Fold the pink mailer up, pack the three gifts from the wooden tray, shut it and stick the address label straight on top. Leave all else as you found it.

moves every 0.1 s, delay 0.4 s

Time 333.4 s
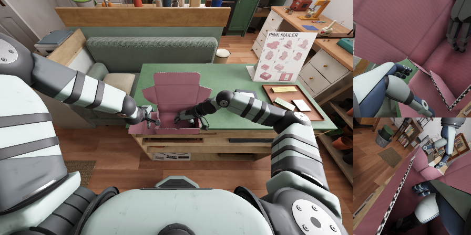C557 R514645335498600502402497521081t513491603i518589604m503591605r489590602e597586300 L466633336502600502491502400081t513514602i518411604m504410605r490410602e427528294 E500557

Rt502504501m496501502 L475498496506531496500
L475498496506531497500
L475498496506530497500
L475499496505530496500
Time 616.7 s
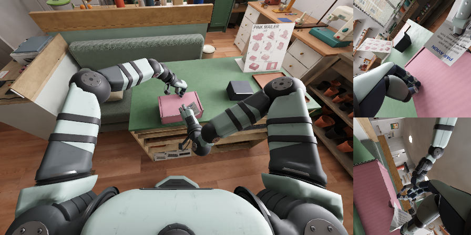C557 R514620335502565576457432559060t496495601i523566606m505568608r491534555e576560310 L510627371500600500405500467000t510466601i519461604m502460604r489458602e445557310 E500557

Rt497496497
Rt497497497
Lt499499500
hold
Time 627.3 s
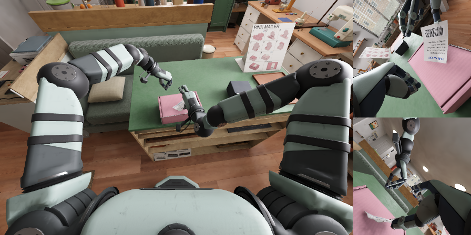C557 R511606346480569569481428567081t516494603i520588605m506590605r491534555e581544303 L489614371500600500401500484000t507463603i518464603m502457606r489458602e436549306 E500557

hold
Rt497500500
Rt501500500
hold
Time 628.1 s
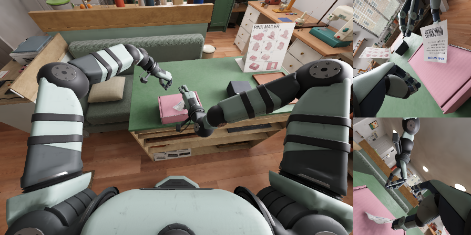C557 R511606346480569569481428567081t514493603i520588605m506590605r491534555e581544303 L489614371500600500401500484000t507463603i518464603m502457606r489458602e436549306 E500557

hold
Rt502500500
hold
Rt499500500
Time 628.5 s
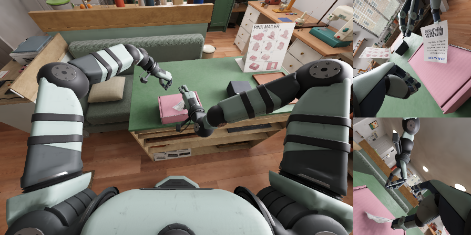C557 R511606346480569569481428567081t515493603i520588605m506590605r491534555e581544303 L489614371500600500401500484000t507464602i518464603m502457606r489458602e436549306 E500557

hold
Rt497500500
Rt501500500
hold
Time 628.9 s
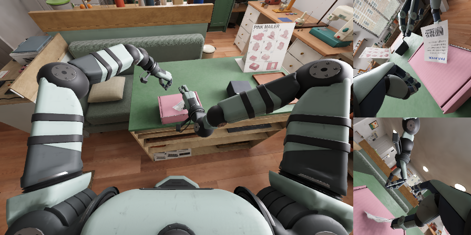C557 R511606346480569569481428567081t516493603i520588605m506590605r491534555e581544303 L489614371500600500401500484000t507464602i518464603m502457606r489458602e436549306 E500557

Rt502500500
hold
Rt499500500 Lt501500500
hold
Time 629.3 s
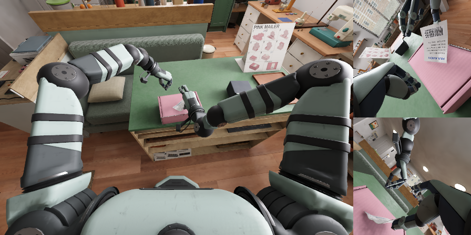C557 R511606346480569569481428567081t514493603i520588605m506590605r491534555e581544303 L489614371500600500401500484000t507464602i518464603m502457606r489458602e436549306 E500557

Rt497500500
Rt501500500
hold
Rt502500500
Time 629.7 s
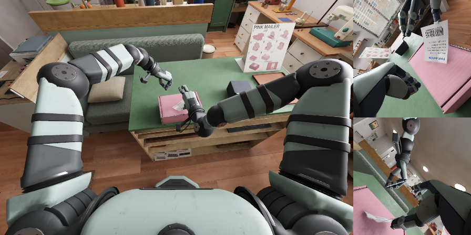C557 R511606346480569569481428567081t516493603i520588605m506590605r491534555e581544303 L489614371500600500401500484000t508464602i518464603m502457606r489458602e436549306 E500557

Lt500499500
Rt499500500
Rt498500500
Rt497500500
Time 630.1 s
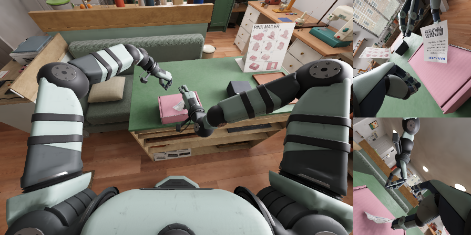C557 R511606346480569569481428567081t516493603i520588605m506590605r491534555e581544303 L489614371500600500401500484000t508464602i518463604m502457606r489458602e436549306 E500557

Rt501500500
hold
Rt501500500
Rt499500500
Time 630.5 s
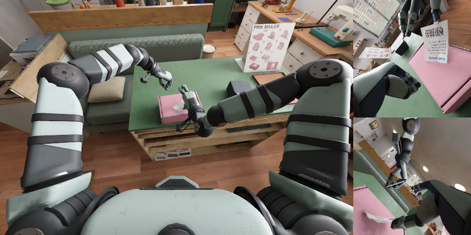C557 R511606346480569569481428567081t515493603i520588605m506590605r491534555e581544303 L489614371500600500401500484000t508463602i518463604m502457606r489458602e436549306 E500557

Rt497500500
Rt501500500
Lt500501500
Rt501500500 Lt500501500
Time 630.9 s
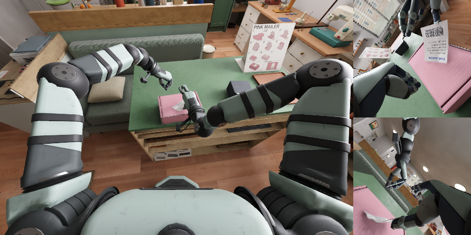C557 R511606346480569569481428567081t516493603i520588605m506590605r491534555e581544303 L489614371500600500401500484000t508463602i518463604m502457606r489458602e436549306 E500557

hold
Rt497500500 Lt500499500
Rt501500500
hold
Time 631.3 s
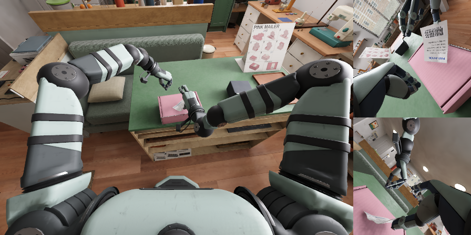C557 R511606346480569569481428567081t516493603i520588605m506590605r491534555e581544303 L489614371500600500401500484000t508463602i518463604m502457606r489458602e436549306 E500557

Rt502500500
hold
Rt499500500
Rt498500500
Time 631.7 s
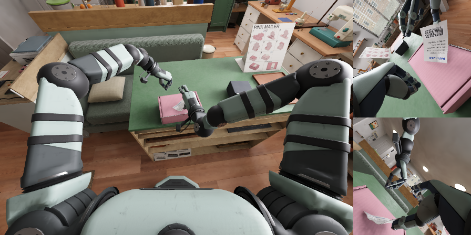C557 R511606346480569569481428567081t514493603i520588605m506590605r491534555e581544303 L489614371500600500401500484000t508463602i518463604m502457606r489458602e436549306 E500557

Rt497501500
Rt501500500 Lt500501500
R498496498500501501500 Lt500501500
R497490499499503502500t501500500 Lt501500500
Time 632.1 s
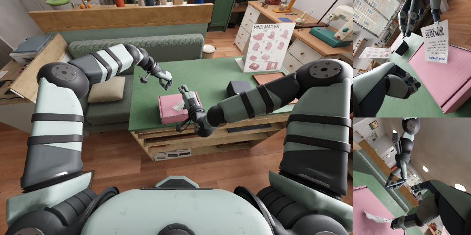C557 R511606346480569569481428567081t516493603i520588605m506590605r491534555e581544303 L489614371500600500401500484000t508463602i518463604m502457606r489458602e436549306 E500557

R499485503499506502500t499500500 Lt500499500
R503483507499508502500t497500500 L501499499
R504484510500509503500t501500500
R501489512500510504500
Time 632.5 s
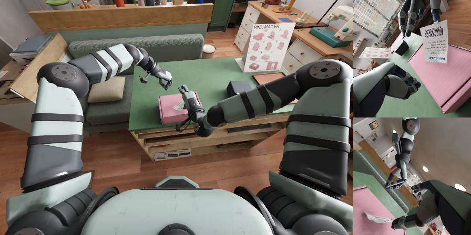C557 R510606346480569569482428567081t516494603i520588605m506590605r491534555e582546303 L489614371500600500401500484000t507464602i518463604m502457606r489458602e436549306 E500557

R498493515499511505500t501500500
R499497516498511505500t499500500
R501498517499511504500t497500500
R501498517499511504500t501500500
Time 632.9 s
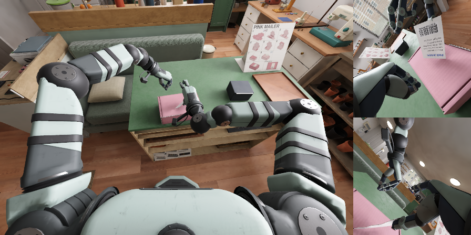C557 R511601349485571569492429570081t514493603i520588605m506590605r491534555e594575302 L489614371500600500401499484000t507463602i518463604m502457606r489458602e435549306 E500557

R501498516499512505500
R500499516498512505500
R500498517499511504500t499500500
R501499517499511504500t497500500
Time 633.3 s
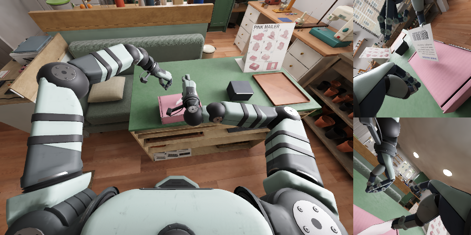C557 R512599356492571569507431572081t515493603i520588605m506590605r491534555e590585303 L489614371500600500401500484000t507463602i518463604m502457606r489458602e436549306 E500557

R501498513499509504500
R501499506t502500500
Rt503500500
hold
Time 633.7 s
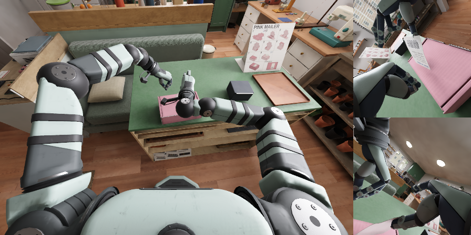C557 R513599364499573568524434571081t516493603i520588605m506590605r491534555e583588306 L489614371500600500401500484000t507463602i518463604m502457606r489458602e436549306 E500557

Rt499500500
Lt501500500
Rt497500500 Lt501500500
R500499500t501500500 Lt501500500
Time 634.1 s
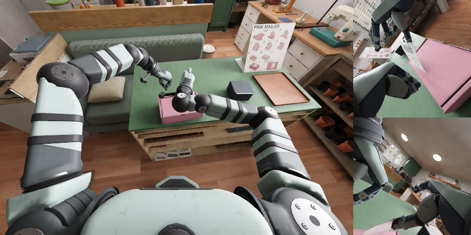C557 R513599367502574567532436570081t516493603i520588605m506590605r491534555e580589306 L489614371500600500401500484000t507463602i518463604m502457606r489458602e436549306 E500557

Lt500500499
Rt501500500 Lt500499500
Lt500499500
Rt497500500 Lt500500501
